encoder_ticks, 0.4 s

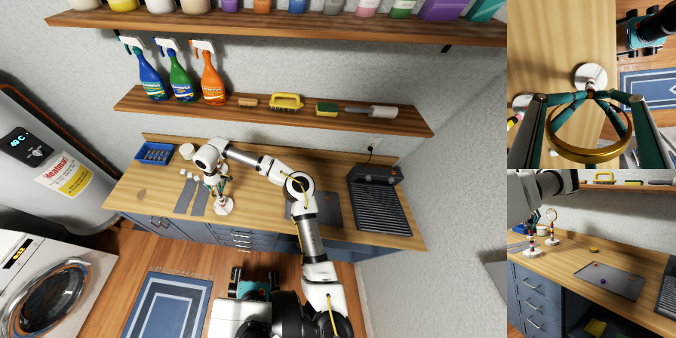R joints 109 -6 -92 64 -75 94 109, 496 214 181, 0 0 -100, -78 63 0, 13, tips 0 -15 198, 10 5 198, -12 5 198. Torso joints 314. Camera 106 4 970, 58 4 -82, 7 -100 0
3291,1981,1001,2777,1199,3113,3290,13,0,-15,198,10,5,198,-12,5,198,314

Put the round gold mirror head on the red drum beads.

3291,1982,1001,2778,1198,3113,3288,45,0,-34,203,26,14,202,-27,15,203,314
